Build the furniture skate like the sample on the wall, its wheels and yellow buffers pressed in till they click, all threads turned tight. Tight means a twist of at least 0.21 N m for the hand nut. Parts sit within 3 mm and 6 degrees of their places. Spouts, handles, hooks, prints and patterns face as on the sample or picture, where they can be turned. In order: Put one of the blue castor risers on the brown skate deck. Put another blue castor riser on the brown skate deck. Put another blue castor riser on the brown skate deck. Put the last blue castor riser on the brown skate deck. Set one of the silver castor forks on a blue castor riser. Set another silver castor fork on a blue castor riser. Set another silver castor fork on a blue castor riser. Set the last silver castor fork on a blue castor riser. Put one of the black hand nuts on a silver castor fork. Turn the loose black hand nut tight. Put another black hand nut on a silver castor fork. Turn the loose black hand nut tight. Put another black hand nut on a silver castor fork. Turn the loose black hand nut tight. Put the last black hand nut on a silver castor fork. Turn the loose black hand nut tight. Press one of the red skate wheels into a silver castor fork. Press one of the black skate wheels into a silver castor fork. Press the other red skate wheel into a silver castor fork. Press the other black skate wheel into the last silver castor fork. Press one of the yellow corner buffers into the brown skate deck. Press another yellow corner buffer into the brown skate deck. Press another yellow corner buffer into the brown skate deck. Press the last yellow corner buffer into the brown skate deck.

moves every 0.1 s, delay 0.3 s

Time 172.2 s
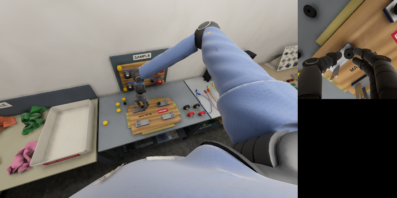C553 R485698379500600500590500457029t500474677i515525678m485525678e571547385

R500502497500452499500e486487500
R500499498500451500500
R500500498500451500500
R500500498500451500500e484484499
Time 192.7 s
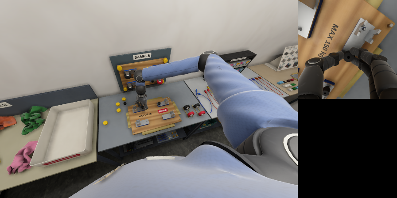C553 R486701378500600499440501580016t500480676i515516677m485522678e587581379

hold
R500500500t500515494i500492497m500490496e500496501
Rt500506498i500497499m500496499e499493502
R500500500500499500500t500499500i500501500m500501500e498489503
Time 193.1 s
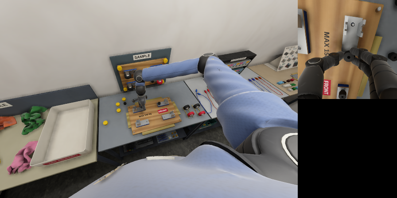C553 R486701378500600500466500594016t500480676i515516677m485522678e588584379

R500499500500495500500t500498500i500502500m500502500e499488503
R500498500500483500500t500497500i500503500m500503500e498489503
R500497500500471500500t500497500i500504500m500503500
R500497500500461500500
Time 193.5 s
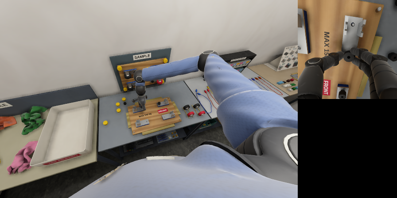C553 R486701378500600500464500593019t500479676i515517677m485523678e587581380

R500497500500454500500m500499500e497486503
R500497499500451499500t500498500i500503500
R499496500501451499500i500503500
R499497500500452500500e495485503
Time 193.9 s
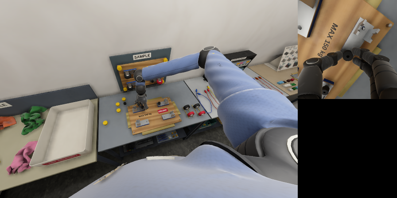C553 R486701378500600500426500567025t500476676i515521677m485526678e586576381

R499496500500452500500
R499497500500453500500i500501500
R499498499500455499500m500501500e498496501
R499498500500456499500
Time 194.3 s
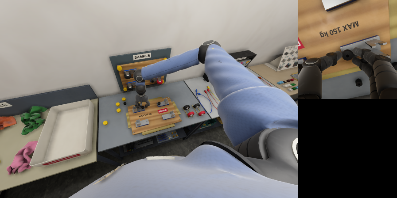C553 R486700379500600500400500500027t500474676i515524677m485524678e584569382

R499499499500454499500
R498498499500452500500e494488502
R498498500500451500500
R499499499500451499500e492484503
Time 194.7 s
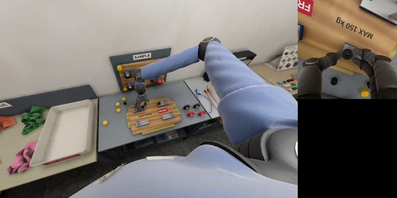C553 R486700379500600500423500436028t500474676i515524677m485525678e582565383

R499499499500451499500
R498498499500451500500
R498497499500451500500
R498499498500451499500
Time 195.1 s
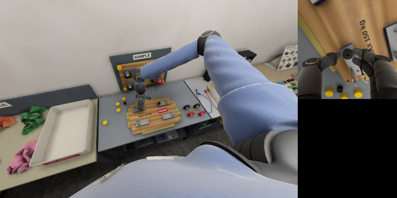C553 R486699379500600500486500401028t500474676i515524677m485525678e578558384

R498499499500451499500e487482502
R498498499500451500500
R499498498500452500500e487481501
R499500497500451500500
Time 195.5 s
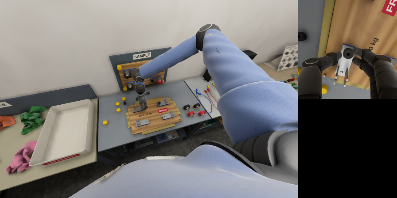C553 R485699379500600500557500418028t500474676i515524678m485525678e574552385

R499499498500451500500
R499500498500451499500i500500501
R499500498500451499500e485484500
R499500498500451500500
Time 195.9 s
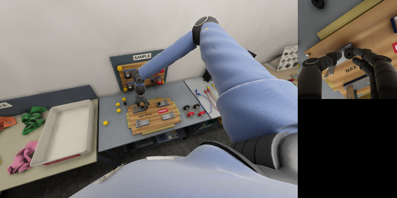C553 R485700379500600500598500478029t500474676i515525678m485525678e568545386

R500500499500451500500e486484499
R500501498500450499500
R500501498500449499500
R500500498500449500500e480484497
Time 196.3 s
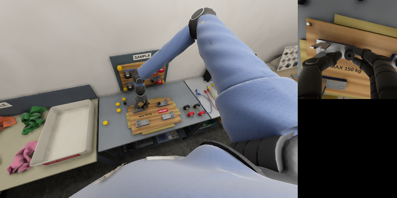C553 R485701378500600500587500549029t500474676i515526679m485525678e562537385

R500499499500460500500
R500499499500481500500
R500499499500495500500
hold
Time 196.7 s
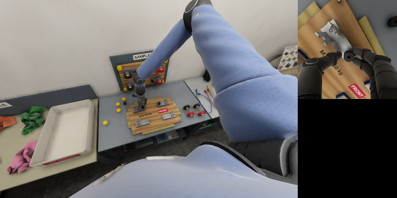C553 R486701378500600500530500595029t500474676i515525679m485526678e553529385

hold
R499499499500502500500t500504500i500494499m500496500e507508502
R499499498500503500500e511512502
R499499499500507500500t500504500i500494499m500496500e519519503
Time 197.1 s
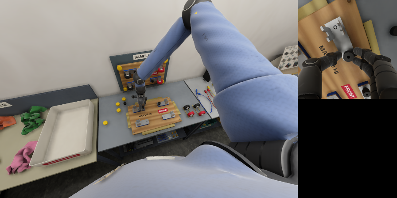C553 R486701378500600500520500598029t500474676i515525679m485526678e551527384

R499498499500513500500t500504500i500495500m500501500e525527503
R499498499500524500500t500504500i500496500e540542503
R499500499500535500500t500499500i500499500e546559501
R500500500500543500500t500506498i500496498m500491498
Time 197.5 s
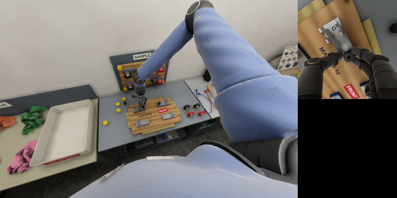C553 R486701378500600500528500596021t500478676i515520678m485524678e556532385

R500500499501548500500t500513495i500490496m500485496
R499499498501550500500t500520491i500486494m500483494
R499499498500551500500m500485495
R500499498500551500500t500519492i500486495m500484495
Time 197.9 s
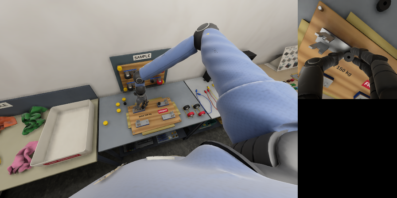C553 R485702379500600500574500567019t500479676i515517677m485523678e572551385

R500498497500551500500
R500499497500551500500
R499499496500550501500e508518497
R499498496500549501500e508516497
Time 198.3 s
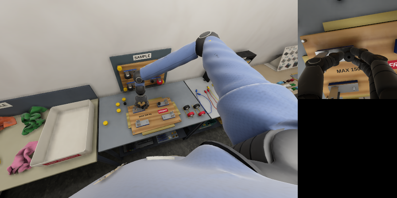C553 R485702379500600500600500498016t500481676i515517677m485522678e577559384

R498499496500546500500e503508499
R498499496500545500500e502506499
R497499496500546500500e504510498
R497499496500548501500e506514497
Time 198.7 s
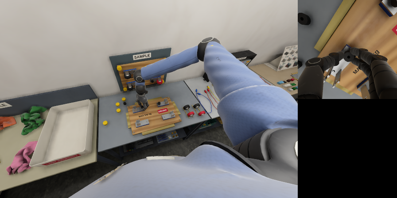C553 R486701380500600500572500431016t500480676i515516677m485522678e581566383

R497498496500548501500e506514497
R497499496500548501500e506516496
R496499496500548501500e505516496
R496498497500548500500e503514497
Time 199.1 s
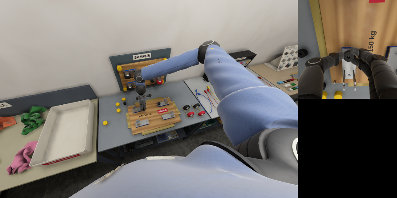C553 R486701380500600500510500401016t500480676i515516677m485522678e583569382

R496498497500545500500e504513497
R495499498501540501500e500500500
R495499498501536501500e497492502
R495498498500535501500e499500500
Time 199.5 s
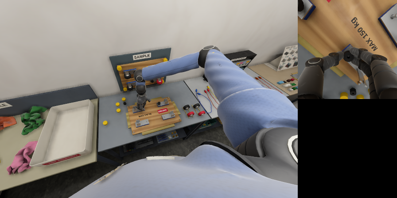C553 R487701379501600500443500418016t500480676i515516677m485521678e585575381

R496498499500535501500e502507498
R496498499500535501500e501504499
R496498499501535500500e497493502
R496498500501535500500e497494502
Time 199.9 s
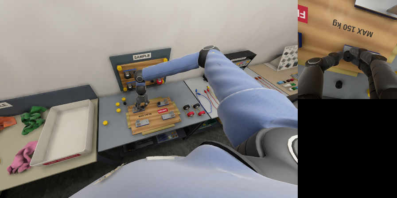C553 R487701379500600500408500460016t500479676i515515677m485521678e585575381

R496498500500535501500e502503499
R497498500500536501500e505510497
R497498500500536501500e503506498
R497498500501536500500e497493502
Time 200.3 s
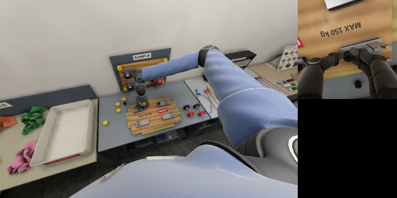C553 R487701378501600500401501511016t500479676i515515677m485521678e585574381

R498498500501535500500t500520491i500491496e497492502
R499498500500535500500i500493497m500483494
R499498500500536500500
R500498500501536500500e504508498
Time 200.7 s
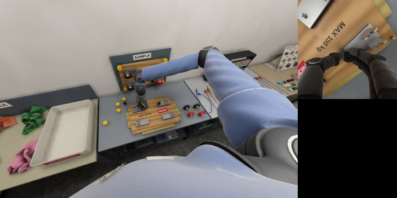C553 R486702378500600500420500560014t500481676i515512676m485523678e585575381

R500498500501527500500i500495498m500480493
R501498500500513500500
R499499499500492500500
hold
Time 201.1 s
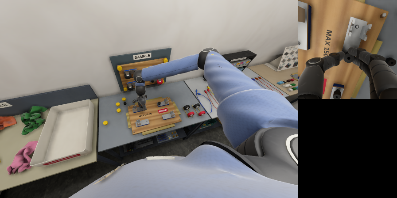C553 R486701378500600500459500591013t500482675i515510676m485525679e586577380

hold
Rt500517493i500496499m500478492
hold
Rt500509497i500498499m500489497
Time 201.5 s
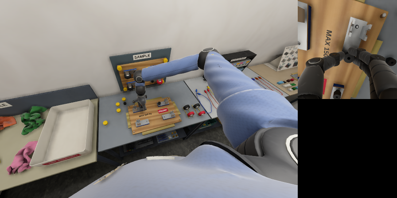C553 R485701378500600500455500589013t500482675i515511676m485525679e586578380

Rt500500499i500500499m500500501
R500500499t500499500i500502500m500502500
Rt500498500i500503500m500503500
R500499499t500497500i500504500m500503499
Rt500491500i500515501m500507499
R499497499t500487500i500523502m500509499
R499495499t500489501i500525502m500505500
R499488502500497500500i500513501m500501500
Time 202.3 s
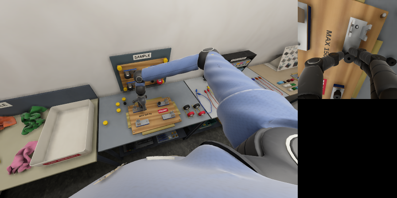C553 R486702378500600500455500589018t500479676i515512675m485528679e586578380

R497478506500491500500i500502501m500498500e495471506
R495478512500482500500e490461508
R493488518500474499500t500499500
R493498521500469499500m500499500
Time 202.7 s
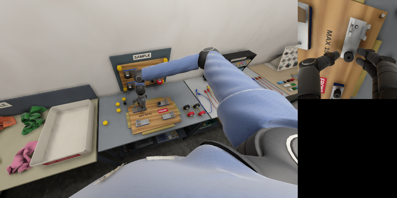C553 R485699378500600500454500589046t500467676i515536677m485535678e586576380

R493502523500467500500i500499500
R494503524500467500500e488490503
R494502523500467500500e487491503
R493501523500467500500e491501501
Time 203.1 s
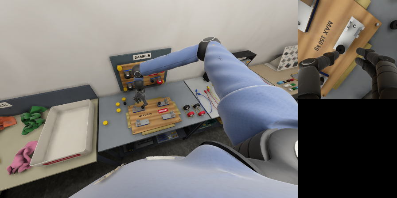C553 R483694386500600500425500566045t500466676i515533678m485533678e581565383

R493503522500467500500e491501501
R493503523501467500500
R492502523501467500500
R493502523501467500500
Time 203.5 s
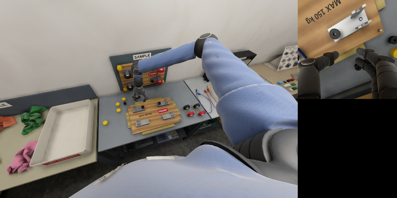C553 R481696397500600499403500522045t500466676i515533678m485533678e576562384

R493502523500467500500e482491502
R493503522500468500500e480492502
R493504521501470500500e479494502
R495507517501475500500
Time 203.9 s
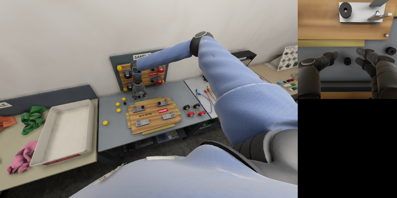C553 R478698407500600500404500473045t500466676i515533678m485533678e570559385

R497509511501484500500
R498509505501492500500
R499504501
hold
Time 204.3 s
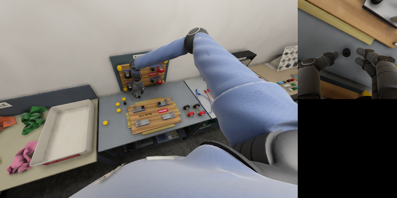C553 R475701417500600499425500434045t500466676i515533678m485533678e562556386

hold
hold
hold
R499505499500499500500t500505500i500495500m500495500
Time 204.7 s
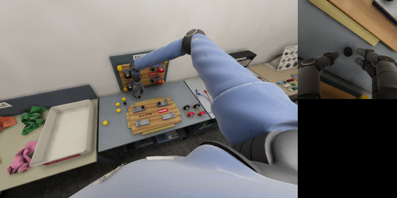C553 R475704418500600500430500429044t500466676i515533678m485533678e560557386

R499511499
R499513498t500502500i500498500m500498500
R499512498t500508498i500494498m500493498
R500507498t500504499i500497499m500497499
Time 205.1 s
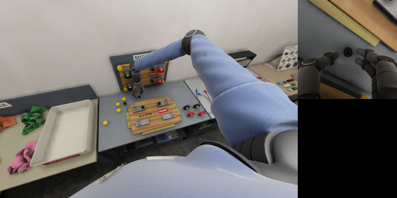C553 R475706418500600500430500428040t500468676i515531678m485531678e560558386

R500501499t500509497i500492498m500493498
Rt500497501i500502501m500502501
hold
Rt500499502i500500501m500500501
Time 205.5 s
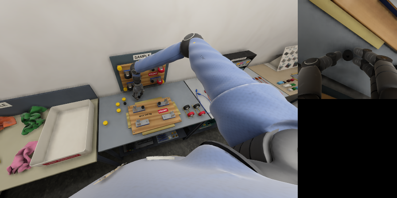C553 R475710418500600500430500428029t500474675i515526677m485526677e559562385

Rt500510501i500489501m500490501
R499499499m500489500
Rt500501500i500499500m500499500
Rt500503498i500499498m500498498
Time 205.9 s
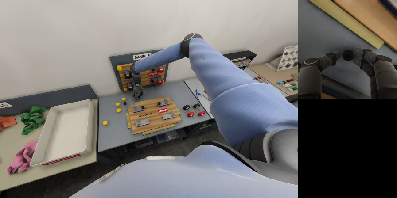C553 R475710418500600500430500428030t500473676i515526678m485526678e559562386

Rt500508496i500496497m500495497
Rt500511495i500492497m500492497
hold
R500498499501499500500t500509497i500492498m500492498
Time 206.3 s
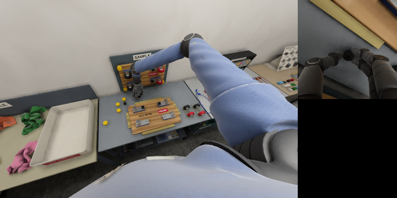C553 R475710418500600500430500428019t500479676i515521678m485521678e559562386

R500492498501498500500
R500485496500496500500
R501479491500489500500e503482501
R503477485500481499500
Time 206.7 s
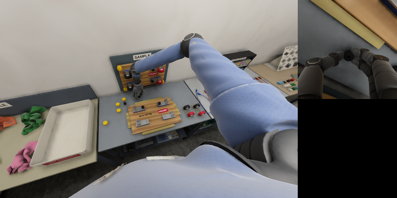C553 R475710418500600501431500427017t500480675i515520678m485520678e559562385

R505477480500474499500
R505480476499470499500
R506484474499467499500e504477500
R506487475500466500500e502479499
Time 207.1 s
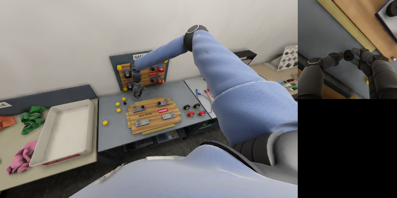C553 R476701414500600501448501415017t500480676i515519678m485520678e561553386

R506488475500466500500e512492499
R507489473499466499500e513497499
R507488474499466499500e508490499
R506491474499466499500e509499499
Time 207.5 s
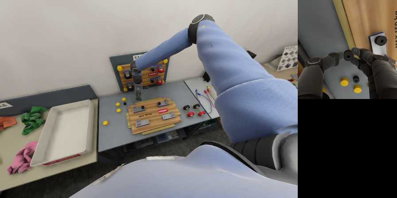C553 R479695403500600501495501400017t500480676i515519678m485520678e563542386

R505492474500466499500e513503499
R507493473500466500500e518508499
R507493474499466500500e514504499
R507496473499466499500e505497499
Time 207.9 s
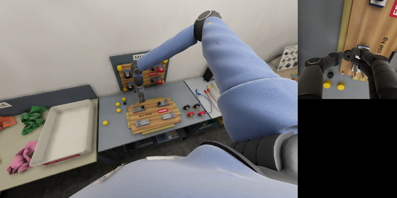C553 R482690392500600500546500411017t500480676i515519678m485520678e568539385

R506498473500466499500e500495499
R506497473500466499500e509507499
R507499473500466499500e512509500
R507502472499466500500
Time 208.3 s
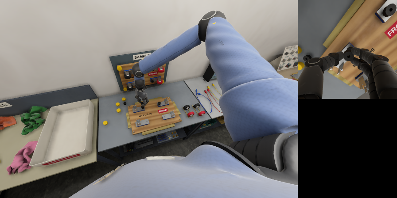C553 R485688381500600500584500445017t500480676i515519678m485520678e573539385

R506502473499466500500
R507504472500466499500e508513499
R506502473500466500500e509514499
R507502472499466500500e505508499
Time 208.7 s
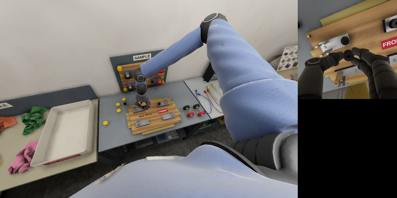C553 R489690370500600500600500494017t500480676i515519678m485520678e576542385

R507501473500466499500e499499501
R507504472500465499500e495500501
R506503475500466500500e497501500
R506507474499466500500e507519500
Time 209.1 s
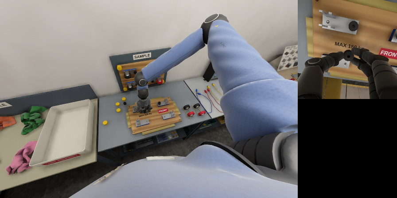C553 R492689358500600500589500545017t500480676i515519678m485520678e577542384

R506505477499467500500
R505506482500469500500e503511500
R504509486500476499500e499511501
R500506492500484500500e499507501
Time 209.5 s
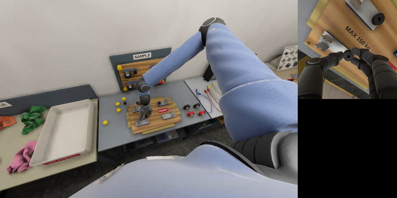C553 R495693347500600500555500583017t500480676i515519678m485520678e577547385

R499503496500491500500e501503501
hold
hold
hold
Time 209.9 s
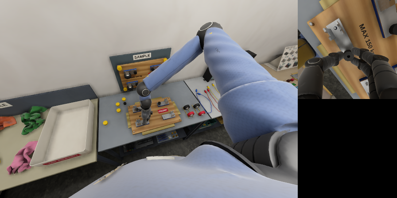C553 R496696343500600500526500597017t500480676i515519678m485520678e575550385

hold
R499501499501500499500
R500503499
R500504499501501499500
R500504499
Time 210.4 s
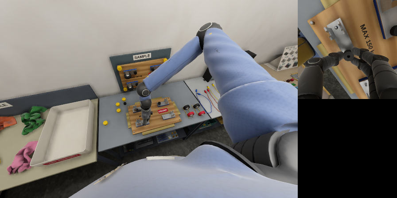C553 R496697343500600500525500597017t500480676i515519678m485520678e575550385

R499505498
R500505498
R500503499
hold
